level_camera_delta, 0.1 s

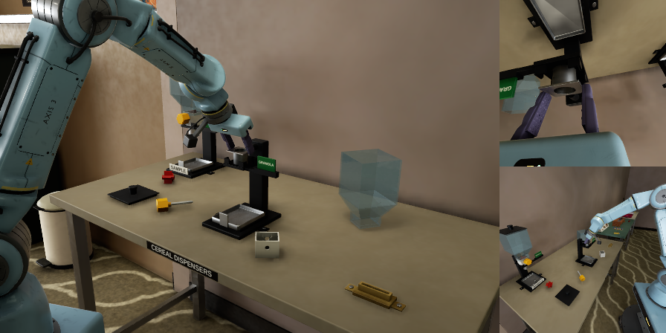R -44 278 1038, 31 87 39, -78 -1 63, 50. Base. Camera 1202, 0 31 95, 100 0 0

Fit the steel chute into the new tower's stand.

R500505500500500500491 B500500500
